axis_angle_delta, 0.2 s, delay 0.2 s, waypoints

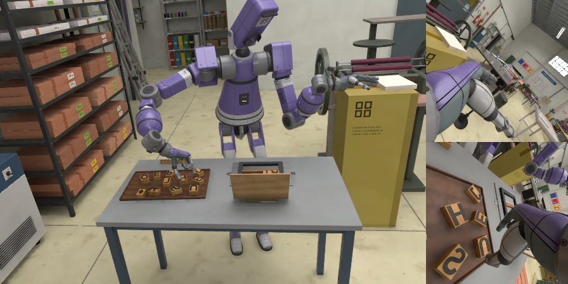R 438 -353 87, 41 22 -89, -47 88 0, 38, tips 15 10 124, 15 83 126, 6 44 74, -10 41 66. L 389 509 387, 71 69 -14, 69 -72 -6, 96, tips 15 12 123, 21 -106 124, 4 -106 125, -13 -107 122. Base. Camera 1723 -324 820, -91 7 -42, 12 99 -9

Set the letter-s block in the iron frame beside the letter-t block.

right position: 0.2 -5.9 -3.0; rotation: -0.02 0.03 -1.00 7.7; gripper: 3.8; thumb: 0.0 0.1 0.0; index: 0.0 -0.1 0.0; middle: 0.0 0.0 -0.1; ring: 0.0 0.0 0.0
left position: 0.0 0.0 0.1; rotation: 0.52 0.25 0.82 0.1
base: 0.0 0.0 0.0
